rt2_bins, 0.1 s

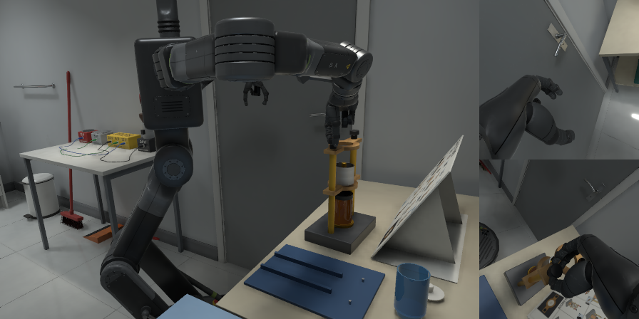R 402 -264 307, 0 0 -100, 27 96 0, 21, tips 14 27 124, 24 64 125, 6 63 125, -10 40 65, -22 39 59. L 325 427 344, 0 0 -100, -100 -10 0, 70, tips 15 -4 124, 24 -89 126, 6 -90 126, -10 -40 66, -22 -39 59. Base. Camera 41 -1089 503, 12 96 -27, 99 -14 -5

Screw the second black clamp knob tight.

0 127 128 128 128 128 97 241 128 124 129 128 129 128 128 129 128 128 128 128 128 128 128 128 128 128 128 128 128 68 128 128 128 128 128 128 128 128 128 128 128 128 128 128 128 128 128 128
